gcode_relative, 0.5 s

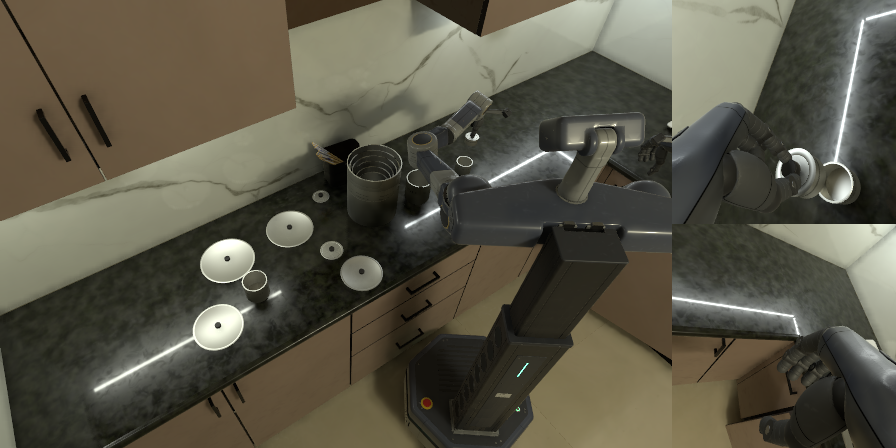R 399 -413 341, 0 0 -100, 100 0 0, 48, tips 15 15 124, 21 79 125, 4 79 125, -13 80 122, -27 81 109. L 702 60 207, -1 0 -100, -98 22 1, 4, tips 15 -35 124, 15 -62 125, 7 -45 63, -10 -43 56, -22 -41 51. Base. Camera -715 473 1321, 64 6 -77, 7 -100 -2

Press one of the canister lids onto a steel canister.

T1 G91 G1 X0.0 Y0.0 Z0.0 A0.0 B0.0 C0.0 S48.7
T2 G91 G1 X7.4 Y-5.2 Z-0.2 A0.1 B0.0 C-1.2 S0.0
